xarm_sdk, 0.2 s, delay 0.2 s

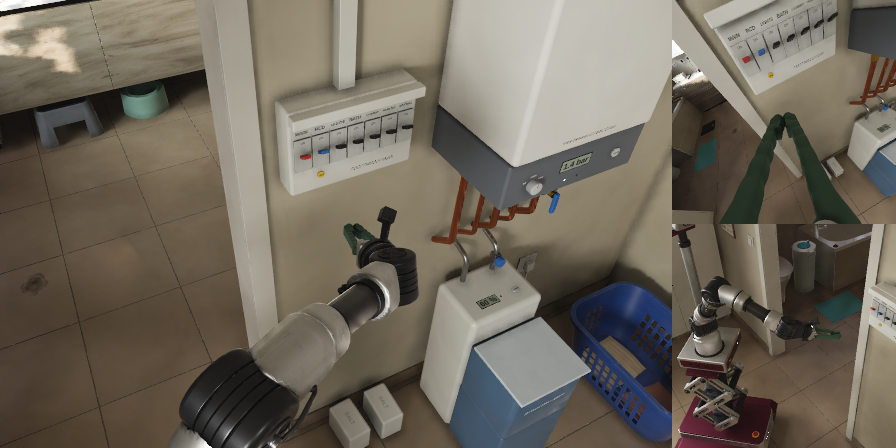R 746 -139 1267, 76 46 -46, 46 -88 -12, 0. Camera -55 -354 2066, 69 22 -68, 31 -95 1
arm.set_servo_cartesian([745.6, -138.5, 1267.4, -165.2, -61.4, 14.7])
arm.set_gripper_position(0)

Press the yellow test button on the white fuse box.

arm.set_servo_cartesian([828.2, -92.3, 1242.3, -163.4, -75.6, 17.2])
arm.set_gripper_position(1)
